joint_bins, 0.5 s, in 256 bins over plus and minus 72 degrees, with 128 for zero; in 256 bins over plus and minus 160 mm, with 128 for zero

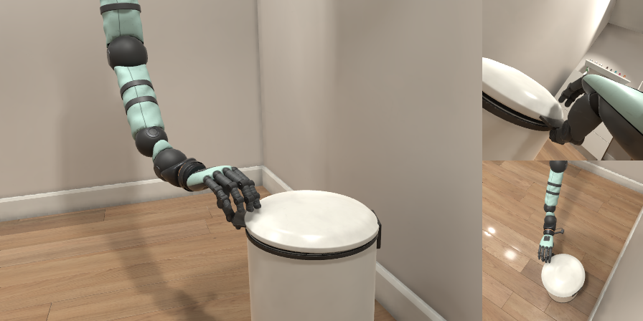R joints -3 -1 50 -18 35 -12, 459 123 376, 71 23 -67, 63 21 74, 53, tips 14 11 124, 23 79 125, 5 79 126, -14 79 122, -35 80 109. Torso joints 80. Base. Camera 1151 -156 688, -89 36 -27, 38 92 -5

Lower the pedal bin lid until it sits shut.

128 132 119 128 134 127 191 128 122 128 129 133 128 128 133 128 127 134 128 127 133 128 128 128 128 128
